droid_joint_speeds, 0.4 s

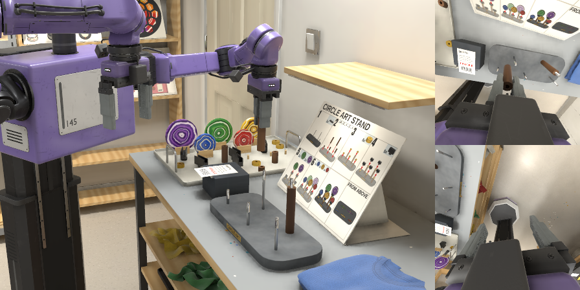R joints 146 39 62 111 98 106 -154, 405 -130 359, 0 0 -100, 0 -100 0, 94. L joints 91 66 106 108 -33 -136 153, 466 298 267, -1 0 -100, 85 -52 -1, 21. Torso joints 744. Base. Camera 1250 -943 665, -57 76 -30, 80 60 0

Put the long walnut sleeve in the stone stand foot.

[0.00, 0.00, 0.00, -0.01, 0.00, 0.00, 0.00, 0.00, 0.15, -0.10, -0.17, -0.12, -0.02, 0.08, -0.06, 0.86, 0.000, 0.000, 0.000, 0.000]
